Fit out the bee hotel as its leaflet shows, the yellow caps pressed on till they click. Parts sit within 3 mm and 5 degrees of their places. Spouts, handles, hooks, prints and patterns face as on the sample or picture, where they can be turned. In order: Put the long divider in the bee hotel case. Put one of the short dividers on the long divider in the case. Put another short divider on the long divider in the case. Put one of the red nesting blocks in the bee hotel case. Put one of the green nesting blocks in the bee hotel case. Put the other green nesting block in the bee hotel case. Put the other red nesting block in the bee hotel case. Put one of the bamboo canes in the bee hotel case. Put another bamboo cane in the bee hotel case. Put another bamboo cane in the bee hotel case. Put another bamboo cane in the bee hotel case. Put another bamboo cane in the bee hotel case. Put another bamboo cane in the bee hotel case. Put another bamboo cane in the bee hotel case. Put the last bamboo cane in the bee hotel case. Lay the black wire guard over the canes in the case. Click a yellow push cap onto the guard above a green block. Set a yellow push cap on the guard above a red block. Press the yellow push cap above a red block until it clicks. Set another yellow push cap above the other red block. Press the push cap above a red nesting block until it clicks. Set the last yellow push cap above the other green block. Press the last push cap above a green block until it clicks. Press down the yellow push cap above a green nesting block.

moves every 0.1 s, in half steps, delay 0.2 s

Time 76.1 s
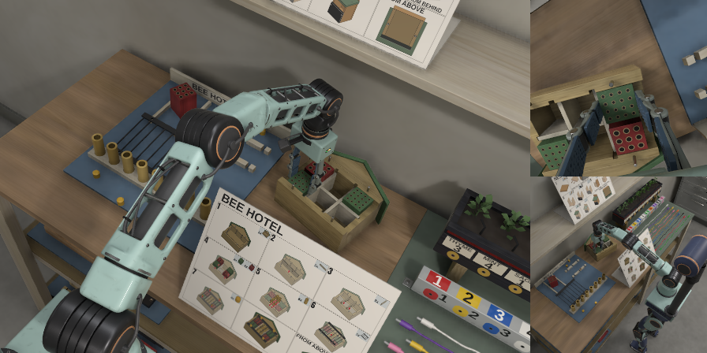C551 R550775474500600499430500571055e492677415

R500502500500500500507
R500502500500500500500
hold
R500490500
R500472500
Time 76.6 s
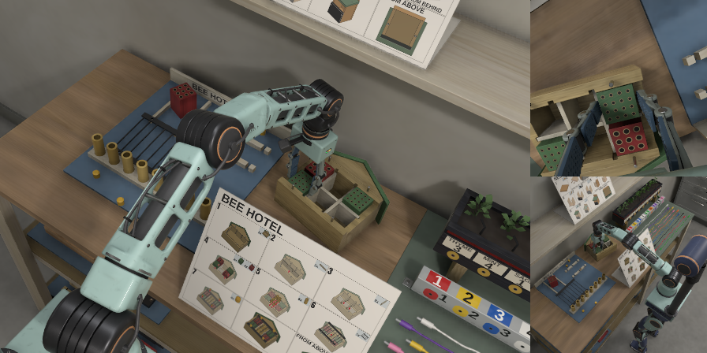C551 R550776474499600499430500571063e492677414

R493456507502500499500
R481448519504502495500
R463454538508504490505
R440466562510504486500
R426480573511506484500e423480521
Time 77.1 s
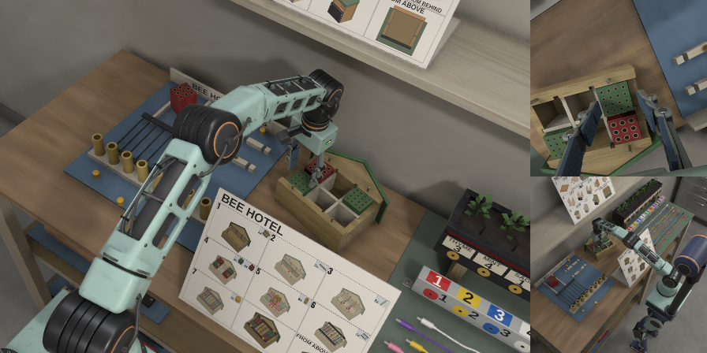C551 R547766477502600502430500572063e487669414

R421490581512506485500e419492521
R423496580512506485500e427502520
R423498580514506484500
R422498578514506484500
R422500578514506484500
